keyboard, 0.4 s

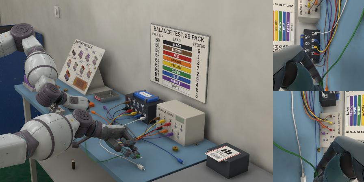R -11 706 1304, 72 61 -34, 48 -8 87, 0, tips 19 45 153, 24 71 155, 9 56 79. L -271 692 1710, 0 62 79, -100 8 -6, 0, tips 20 -45 152, 25 -71 154, 9 -56 78. Base. Camera 763, 0 32 95, 100 0 0

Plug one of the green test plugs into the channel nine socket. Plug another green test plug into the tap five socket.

R> d27 r2 w37 q16 thumb 0 1 0 index 0 -1 -1 L> d50 r10 w1 e15 thumb 0 -1 0 index 0 2 -1
